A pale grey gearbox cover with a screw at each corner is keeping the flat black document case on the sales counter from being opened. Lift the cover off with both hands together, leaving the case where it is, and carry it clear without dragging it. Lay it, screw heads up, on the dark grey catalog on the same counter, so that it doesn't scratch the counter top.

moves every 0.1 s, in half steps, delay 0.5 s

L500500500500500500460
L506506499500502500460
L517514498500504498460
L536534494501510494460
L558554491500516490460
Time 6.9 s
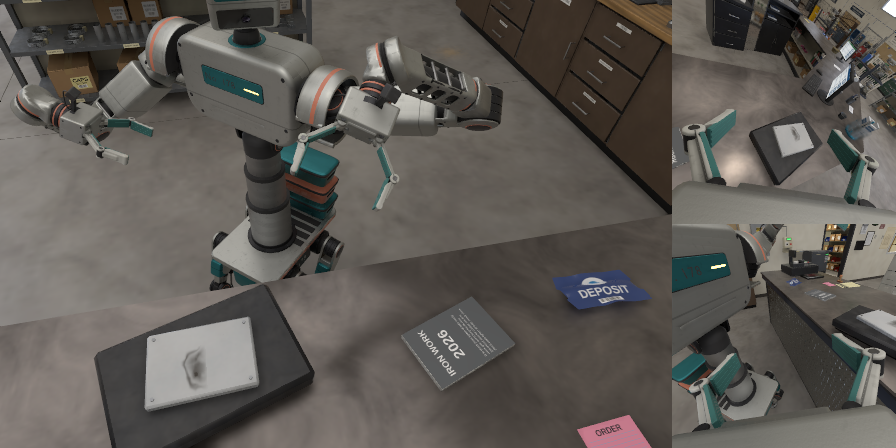C547 R376683480593535487493482402144e306717550 L500635388464549421408470524144e586647476

L576572489501520488466
L589586488501524488500
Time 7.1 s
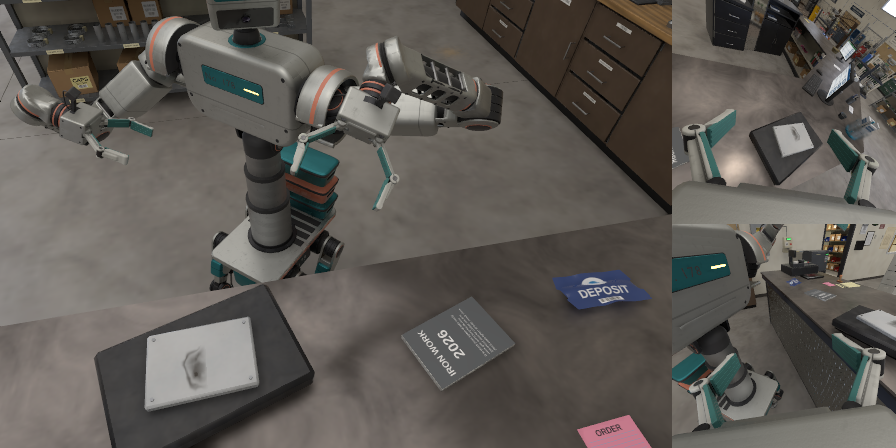C547 R376683480593535487493482402144e306717550 L500635388463549421408470524137e586647476

L593592487503524486500
L594596485503526486500
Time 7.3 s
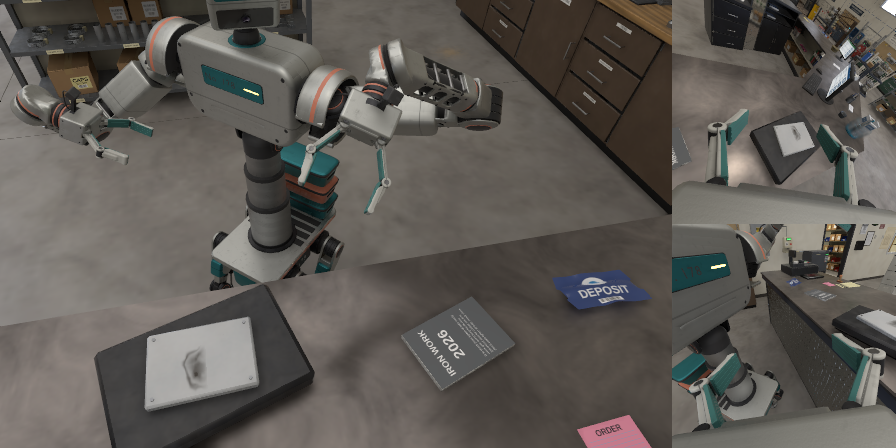C547 R376683480593535487493482402144e306717550 L502637388462550422408471526104e587649479

L592598484504524484500
L591600486502524484500
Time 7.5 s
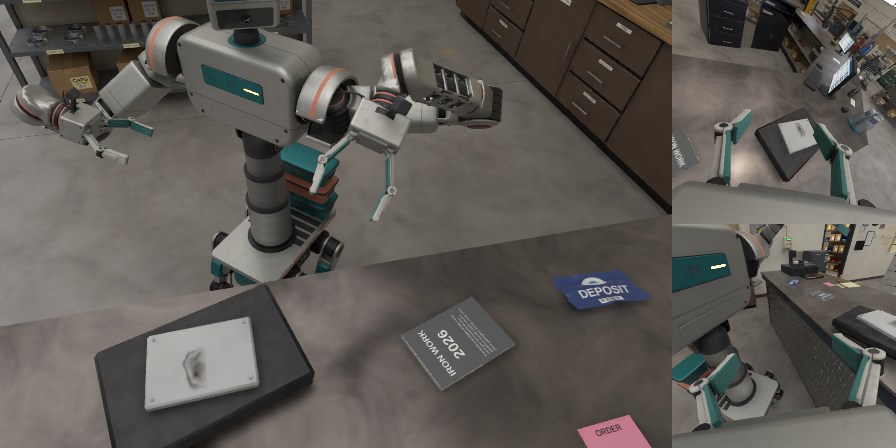C547 R376683480593535487493482402144e306717550 L508643387459551424409475532097e589651485

L589600488502524484500e505532524
L589602488501524486500
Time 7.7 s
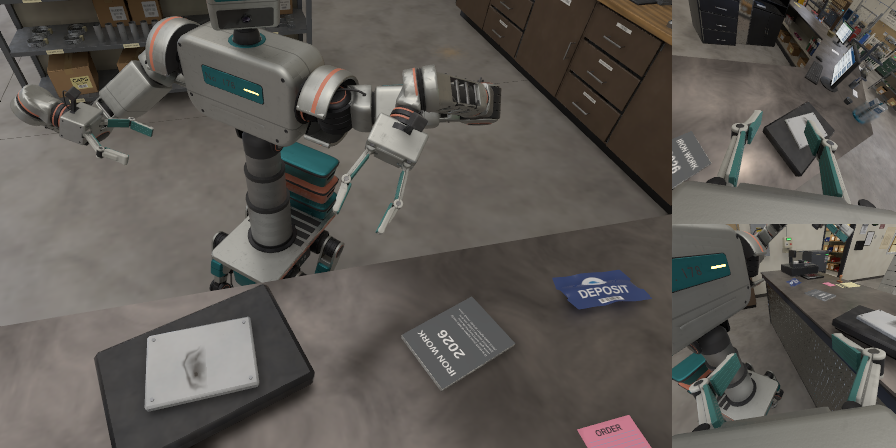C547 R376683480593535487493482402144e306717550 L516650386456553427410478539070e591654492

L589604486503524486500
L589606486503524486500
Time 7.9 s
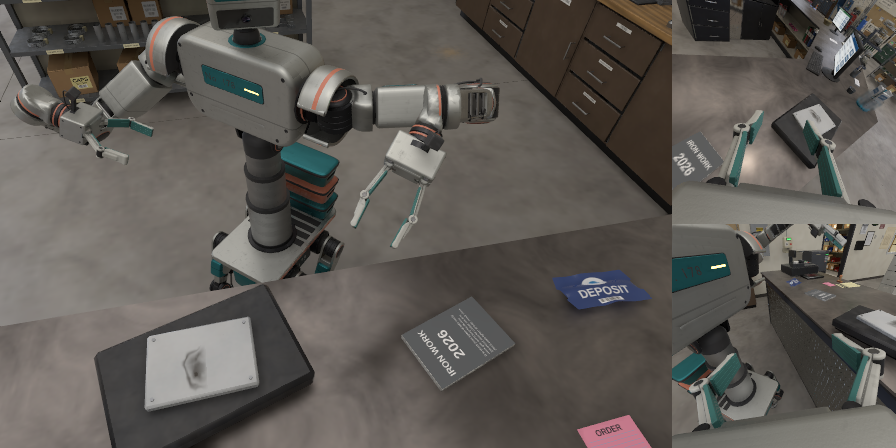C547 R376683480593535487493482402144e306717550 L524659384452555431413481545070e592657497

L587604487502524484500
L585606487502524484500
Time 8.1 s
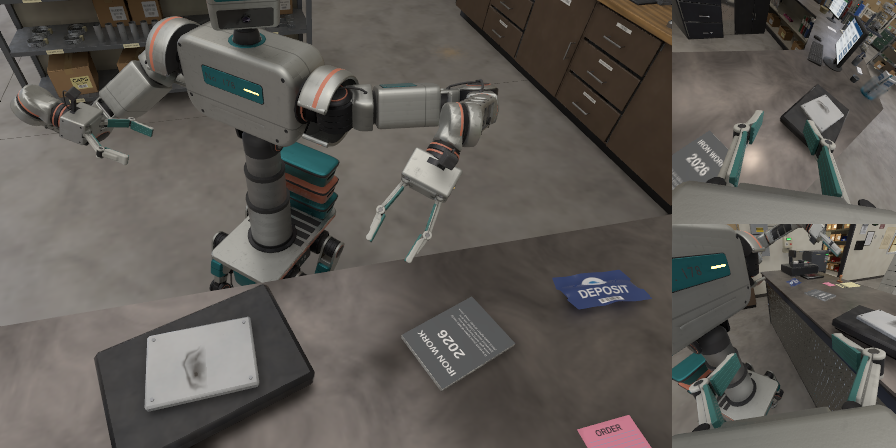C547 R376683480593535487493482402144e306717550 L531667383450557435415485551070e592659499

L585608487502522484500
L585610487501522486500e498514465
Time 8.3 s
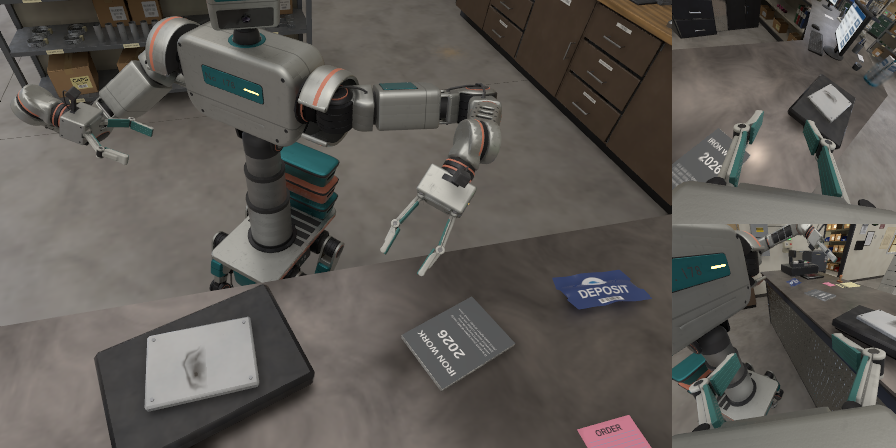C547 R376683480593535487493482402144e306717550 L539676382448559439419487557070e592662500

L585610489501522486500e497516458
L583610488501522486500e496520456
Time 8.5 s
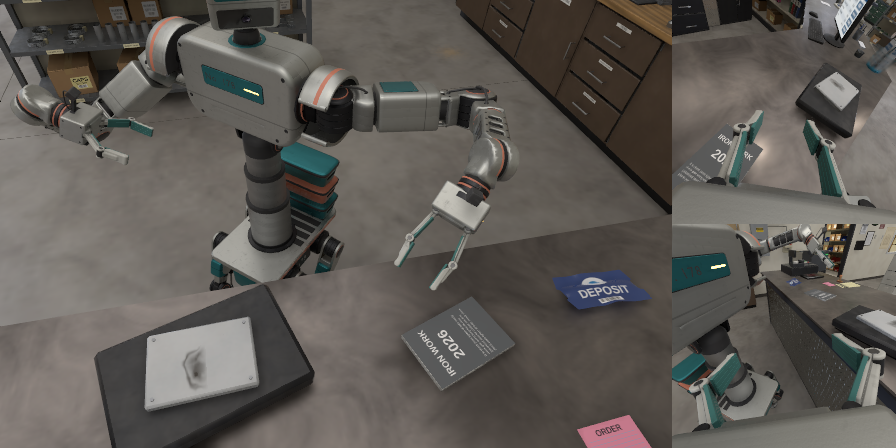C547 R376683480593535487493482402144e306717550 L546685381446562443423490563070e592663499

L576602489501520486500
L568594489501518488500
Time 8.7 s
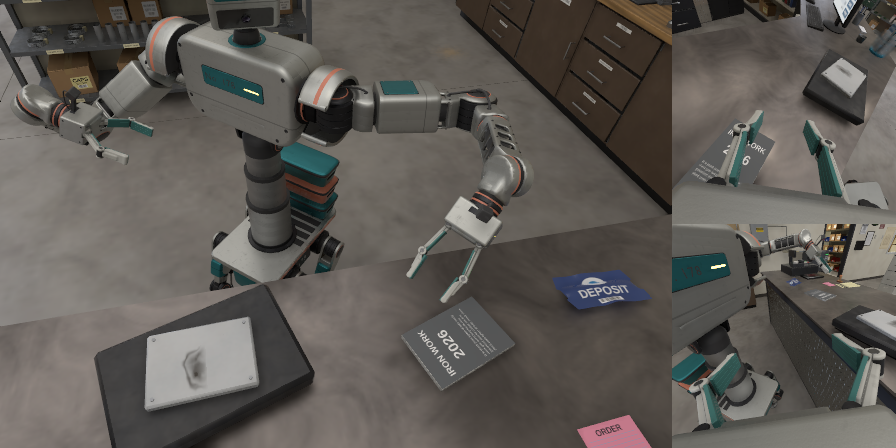C547 R376683480593535487493482402144e306717550 L554694380444564447427493568070e592664497

L555576492502514490500
L538556494502510492500
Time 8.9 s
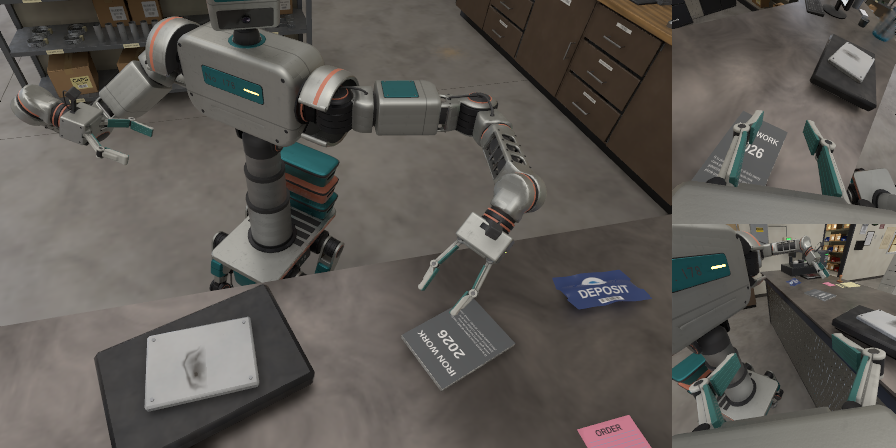C547 R376683480593535487493482402144e306718549 L561704379443566451432495573070e592666494

L523534497501506494500
L513516499
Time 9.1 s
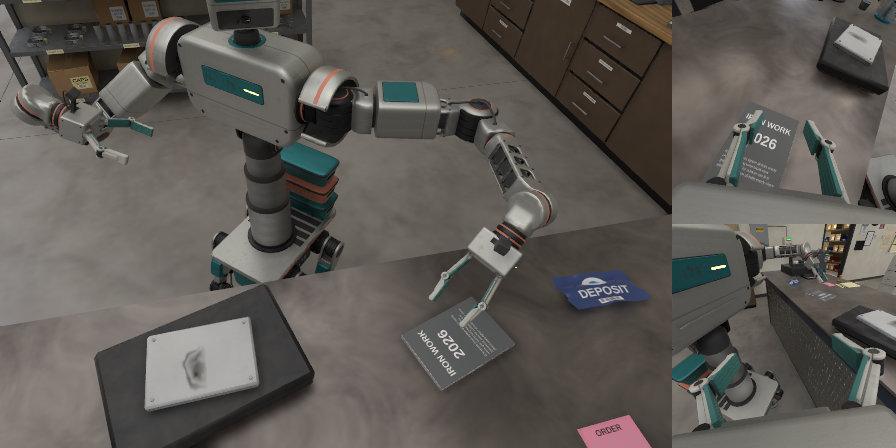C547 R376683480593535487493482402144e306717550 L568713377443569455436497577070e592667490

hold
hold
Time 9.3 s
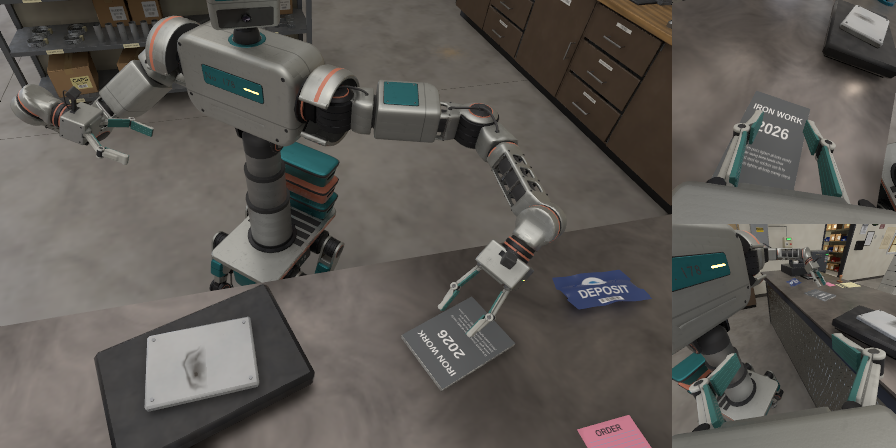C547 R376683480593535487493482402144e306717550 L573720377442570458440499580070e591668486

hold
hold
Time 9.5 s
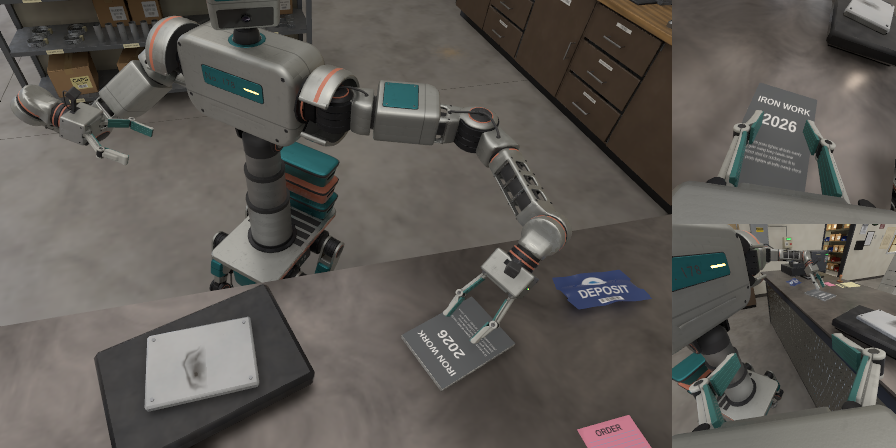C547 R376683480593535487493482402144e306717550 L576724376443571460442499582070e590668483

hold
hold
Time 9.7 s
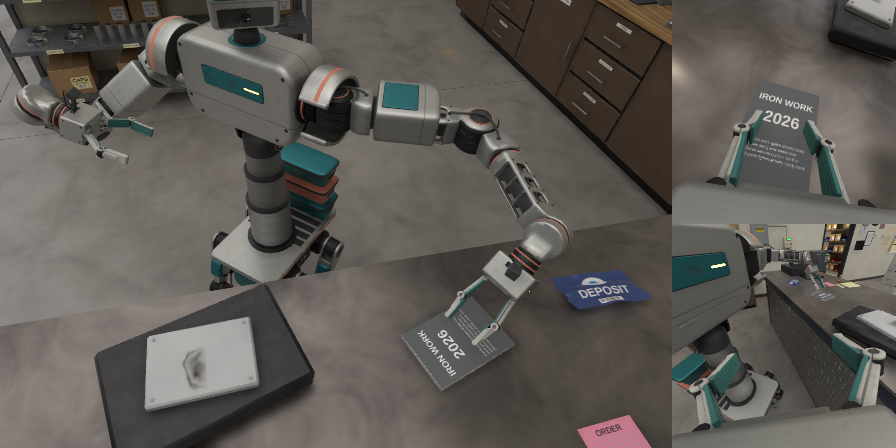C547 R376683480593535487493482402144e306717550 L576724376443572460443500582070e590668483

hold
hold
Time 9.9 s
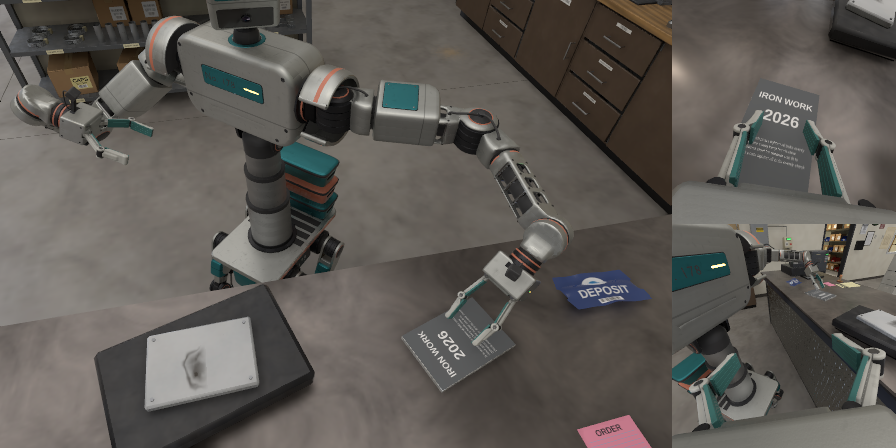C547 R376683480593535487493482402144e306717550 L576724376443572460443500582070e590668483

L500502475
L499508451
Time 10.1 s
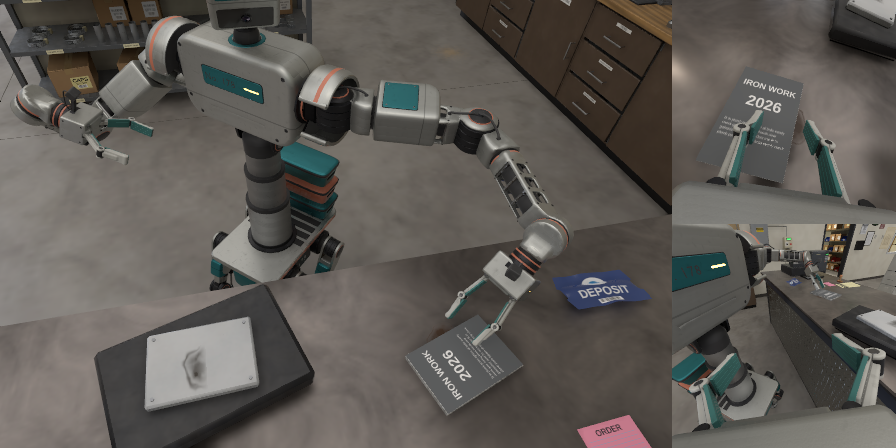C547 R376683480593535487493482402144e306717550 L576724376443572460443500582070e590668483

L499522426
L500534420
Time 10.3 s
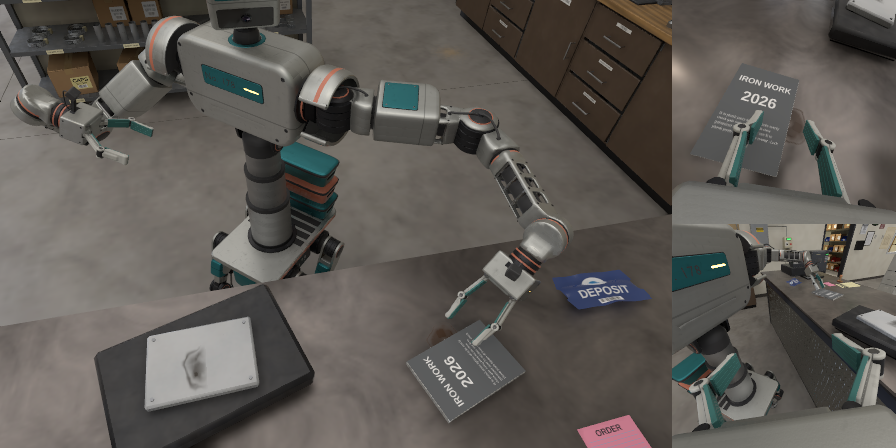C547 R376683480593535487493482402144e306717550 L576724376443572460443500582070e590668483

L500540438
L501540461
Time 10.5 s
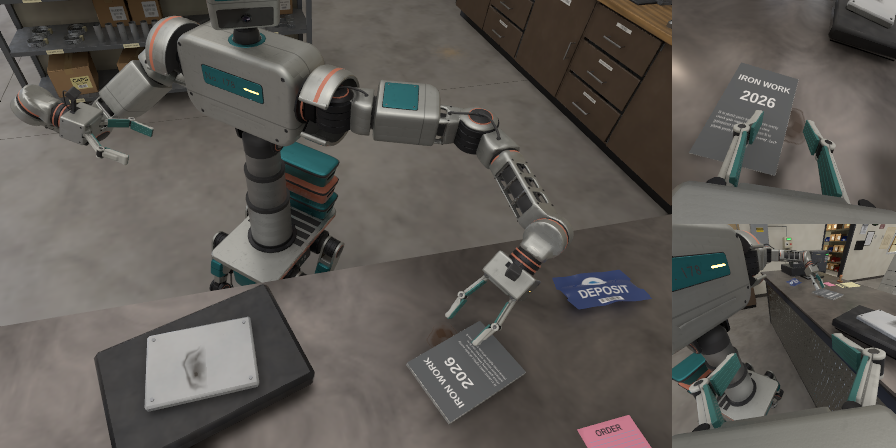C547 R376683480593535487493482402144e306717550 L576724376443572460442500582070e590668482

L502536484
L501530494
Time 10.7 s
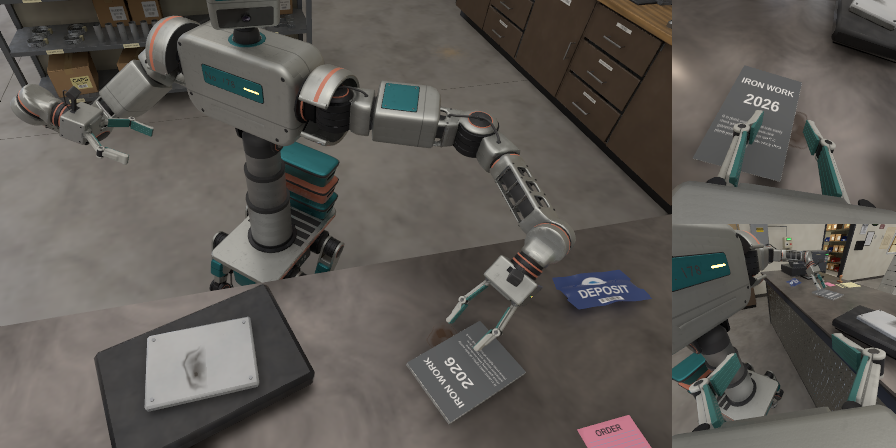C547 R376683480593535487493482402144e306717550 L576725370443572460443500582070e588668476

L502520498
L498514502
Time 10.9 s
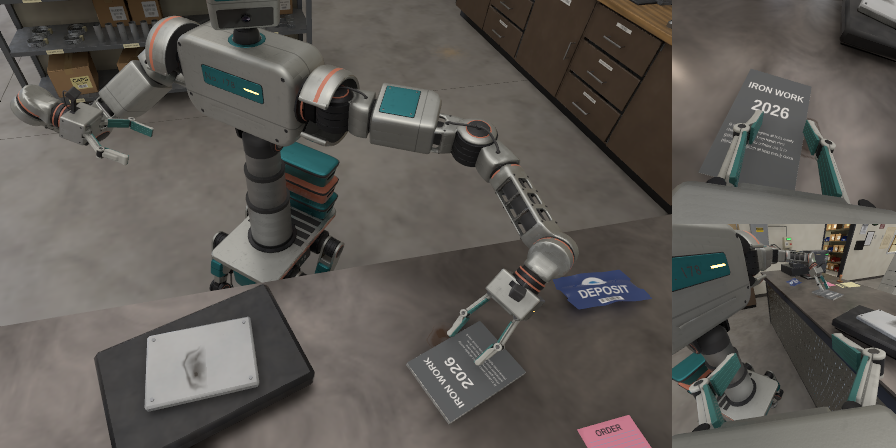C547 R376683480593535487493482402144e306717550 L576729363443572461443499582070e585669468

L488514508
L474514517502502498500
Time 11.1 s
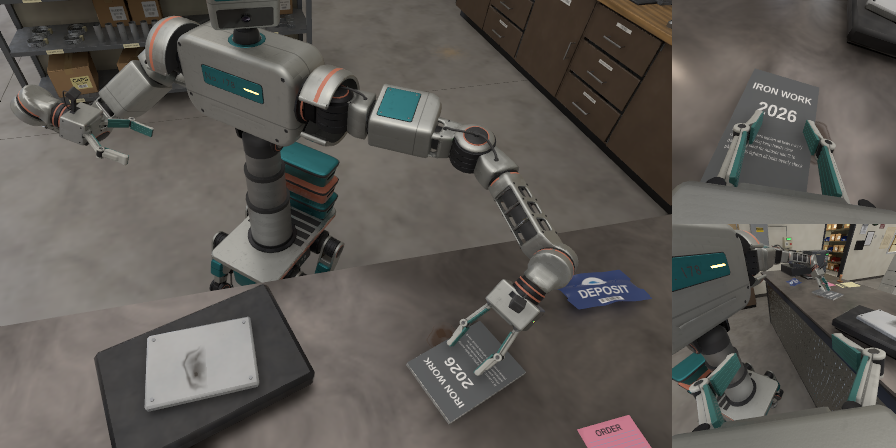C547 R376683480593535487493482402144e306717550 L576732362443572461443499582070e584669465

L451514534502506498500e518506547
L436514547502508498500
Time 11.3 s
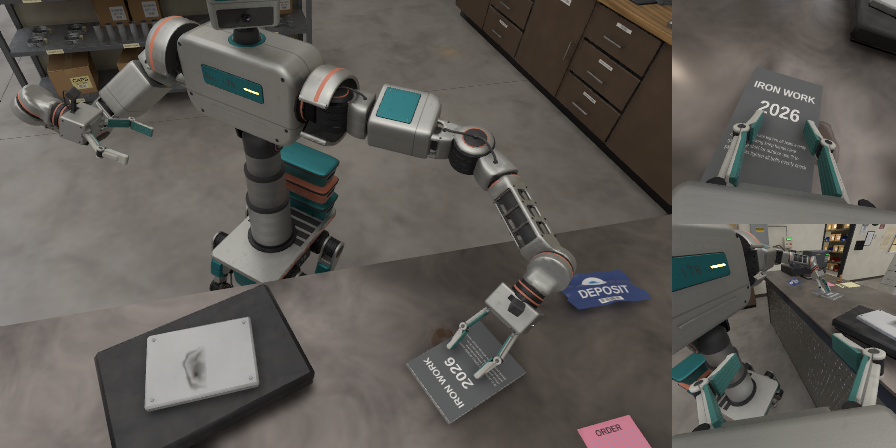C547 R376683480593535487493482402144e306717550 L576733361443571460442500582070e584670465

L419514557502508498500
L412514562502510498500
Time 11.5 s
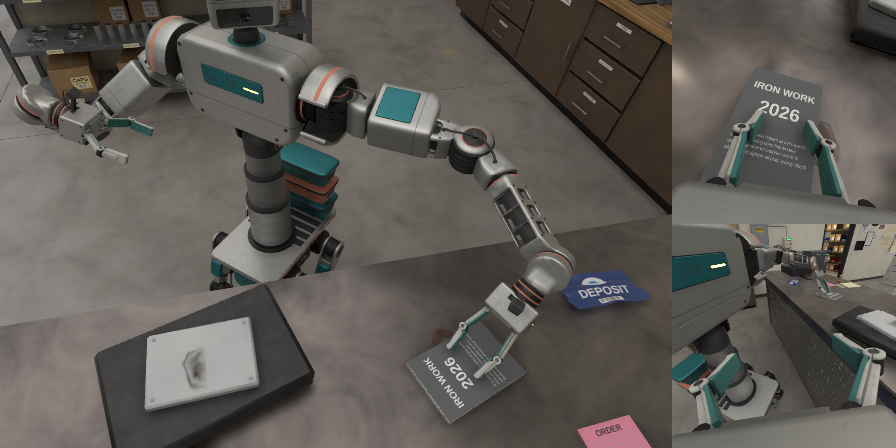C547 R376683480593535487493482402144e306717550 L576733361443571459442500582070e584670465

L407514565502510498500
L407514567502510500500
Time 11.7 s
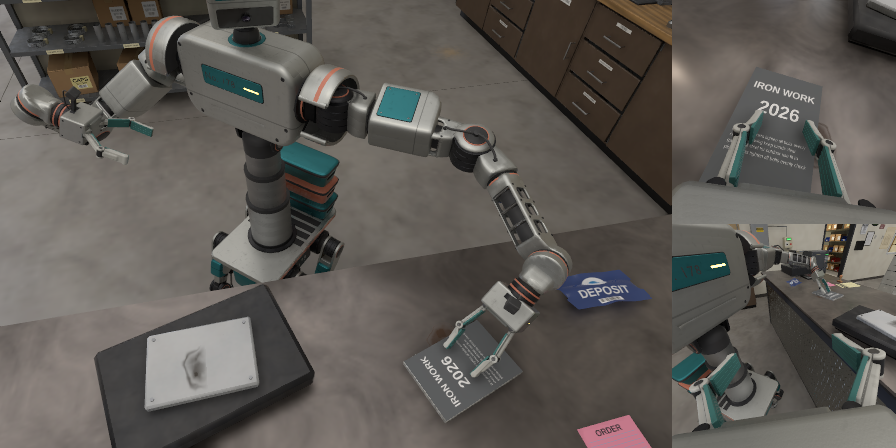C547 R376683480593535487493482402144e306717550 L573733363443571460443500582071e586670468

L407514567504510501500e513498550
L407512567504510501500e508500545
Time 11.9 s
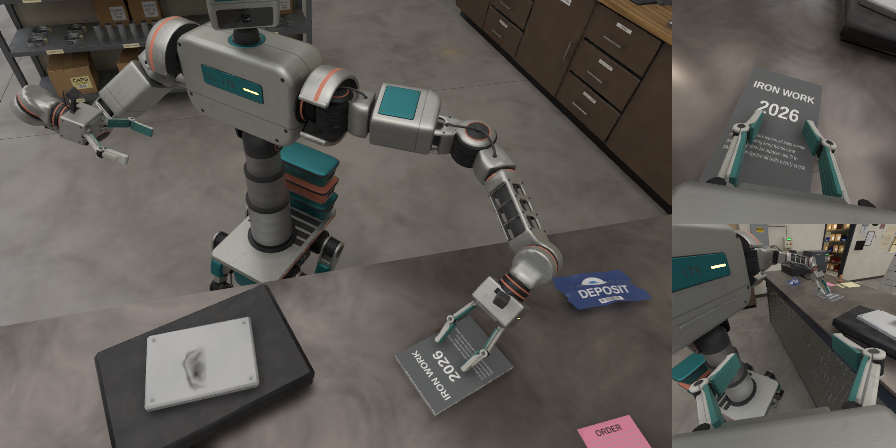C547 R376683480593535487493482402144e306717550 L566733368442571461445501583070e588670474

L405512566504512501500e508500539
L405512566504512501500e505498532
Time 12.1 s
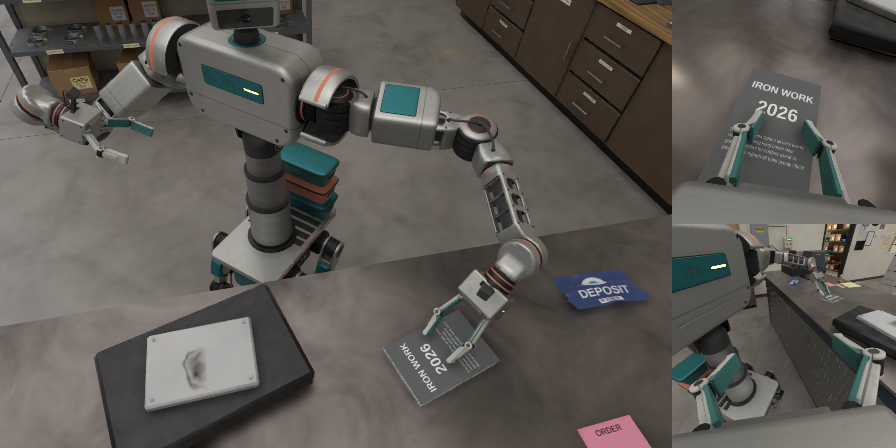C547 R376683480593535487493482402144e306717549 L559733373442572462446501584070e589669480

L405512566504512501500
L407512567504510501500
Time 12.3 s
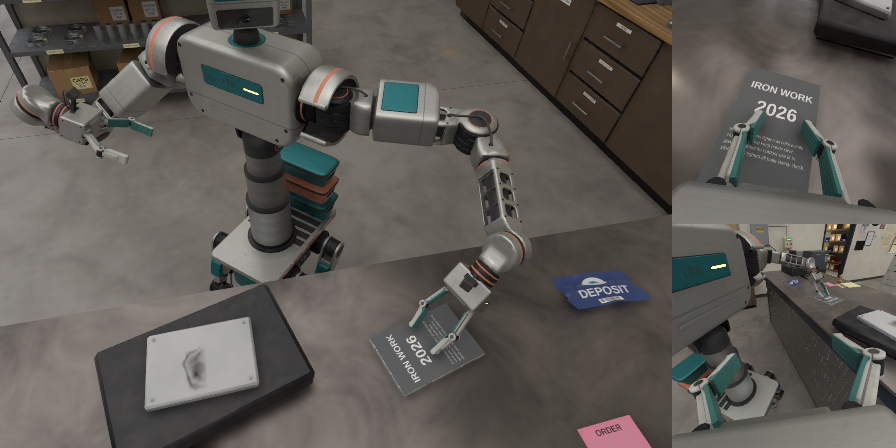C547 R376683480593535487493482402144e306717549 L551733378441571463448502586070e591669485

L406512569504510501500
L406512569504510501500
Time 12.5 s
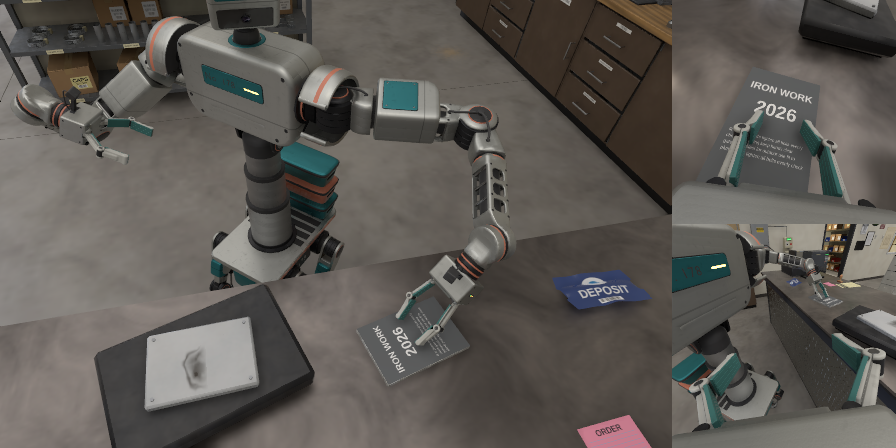C547 R376683480593535487493482402144e306717549 L544733383440572464450502587069e591669488

L406512569504510501500e499492506
L407512567504510501500e499496504
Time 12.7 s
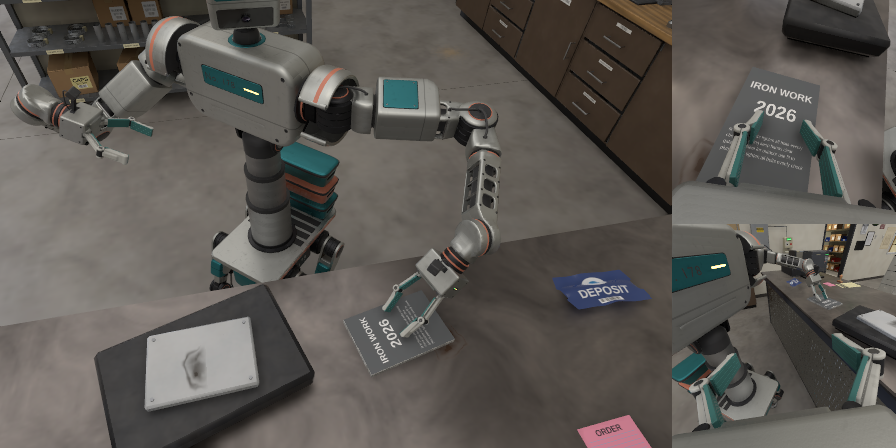C547 R376683480593535487493482402144e306717550 L536733388439571466453502588069e592668491

L412512562504510499500e500498500
L420512555504510499497e498494489
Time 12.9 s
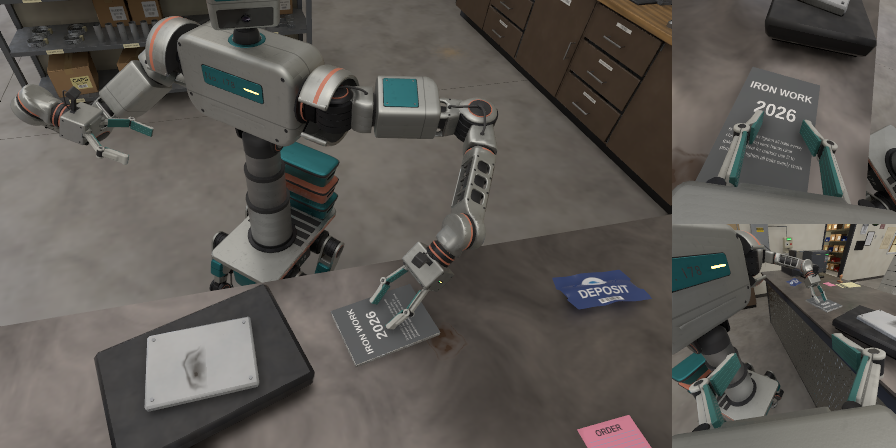C547 R376683480593535487493482402144e306717550 L528733394438571467455502589069e592667494

L436512545
L453510534504506501500
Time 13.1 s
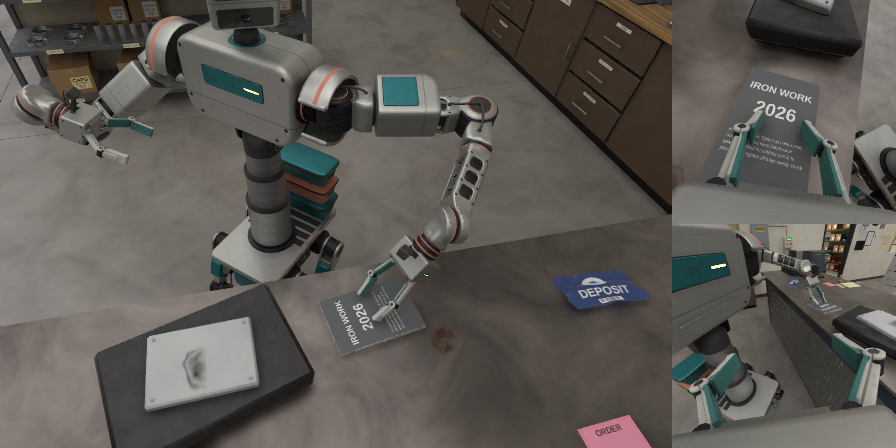C547 R376683480593535487493482402144e306717550 L521733399437571469457502590070e592666495

L472502522
L485490513504504501503
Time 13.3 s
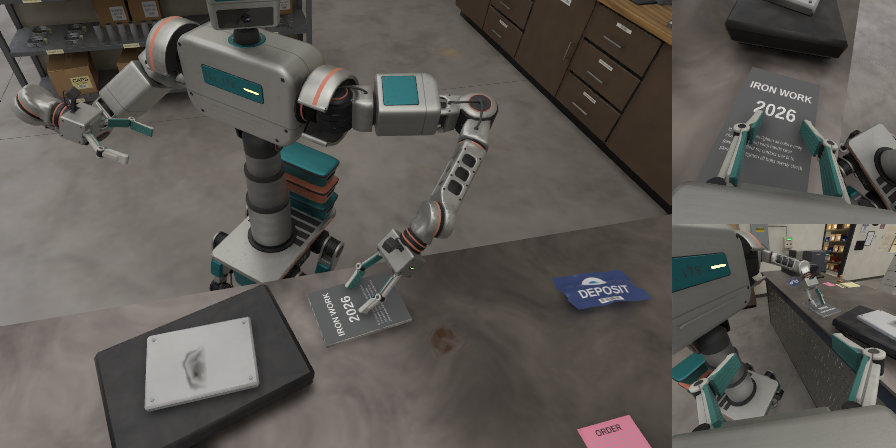C547 R376683480593535487493482402144e306717549 L513733404437571470459502591070e592666496

L493466505
L496446501
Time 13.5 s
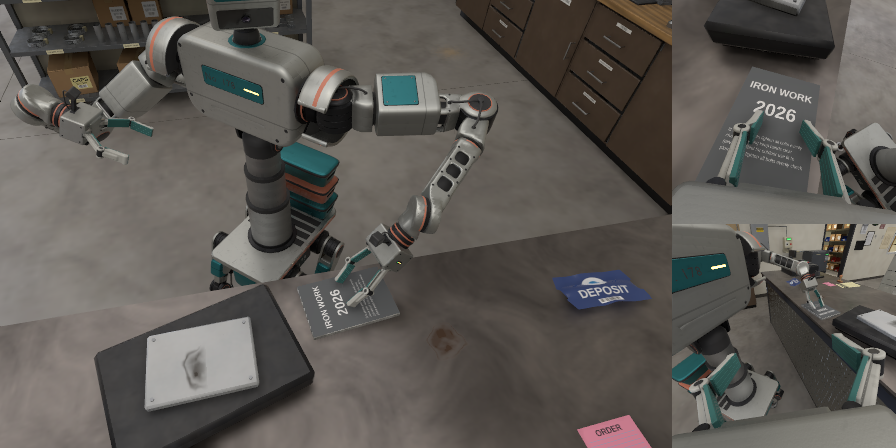C547 R376683480593535487493482402144e306717550 L508733408436572472461502592069e592665496

L500454502
L500474502
